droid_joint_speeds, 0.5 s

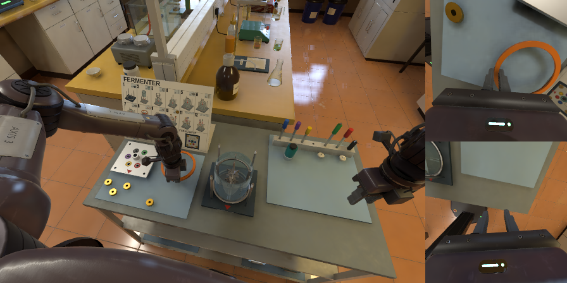R joints 120 59 -124 115 -76 9 122, 431 -279 272, 0 0 -100, 36 -93 0, 34. L joints 82 46 -122 90 -52 -6 64, 452 270 46, 0 0 -100, 94 35 0, 10. Torso joints 826. Base. Camera 130 22 751, 60 19 -78, 29 -96 0

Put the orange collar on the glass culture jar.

[0.01, 0.00, 0.00, 0.00, -0.01, 0.01, 0.00, 0.69, 0.55, 0.20, 0.15, 0.52, -0.54, 0.17, 0.28, 1.00, -0.005, 0.000, 0.000, 0.000]
